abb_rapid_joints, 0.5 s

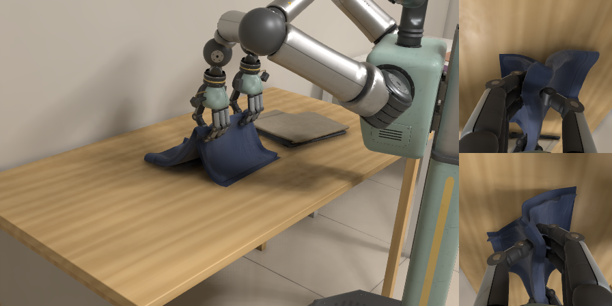R joints 132 1 -119 100 -57 32 22, 489 35 127, 8 -2 -100, -97 22 -8, 5, tips 0 -8 142, 23 9 144, 0 15 146, -23 10 145. L joints 126 38 -118 109 -74 21 -36, 528 201 125, 8 -2 -100, 97 -24 9, 5, tips 0 8 141, 23 -10 145, 0 -15 146, -23 -10 145. Torso joints 577. Base. Camera -74 1610 721, 33 -86 -39, -92 -38 6
T_ROB_R: MoveAbsJ [132.3,0.9,-119.2,100.2,-56.5,32.2,21.9], vmax, fine, tool0;
T_ROB_R: g_MoveTo 5.2;
T_ROB_R: Set_thumb [0.0,-8.2,141.6];
T_ROB_R: Set_index [23.0,9.1,144.5];
T_ROB_R: Set_middle [0.0,14.7,145.8];
T_ROB_R: Set_ring [-23.0,9.8,144.8];
T_ROB_L: MoveAbsJ [126.3,37.5,-117.7,108.6,-73.9,21.0,-35.5], vmax, fine, tool0;
T_ROB_L: g_MoveTo 4.7;
T_ROB_L: Set_thumb [0.0,7.8,141.0];
T_ROB_L: Set_index [23.0,-10.4,144.7];
T_ROB_L: Set_middle [0.0,-14.6,145.9];
T_ROB_L: Set_ring [-23.0,-10.5,144.8];
Set_torso [577.4];
Set_base [0.0,0.0,0.0];

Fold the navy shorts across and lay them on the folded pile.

T_ROB_R: MoveAbsJ [138.7,1.2,-117.6,100.4,-58.4,35.5,21.6], vmax, fine, tool0;
T_ROB_R: g_MoveTo 0.0;
T_ROB_R: Set_thumb [0.0,12.5,129.5];
T_ROB_R: Set_index [23.0,-0.2,140.4];
T_ROB_R: Set_middle [0.0,-1.0,139.8];
T_ROB_R: Set_ring [-23.0,-1.2,140.0];
T_ROB_L: MoveAbsJ [134.6,37.6,-119.6,109.9,-73.3,25.0,-34.5], vmax, fine, tool0;
T_ROB_L: g_MoveTo 0.0;
T_ROB_L: Set_thumb [0.0,-11.4,130.1];
T_ROB_L: Set_index [23.0,-0.3,140.0];
T_ROB_L: Set_middle [0.0,1.2,139.7];
T_ROB_L: Set_ring [-23.0,0.6,140.0];
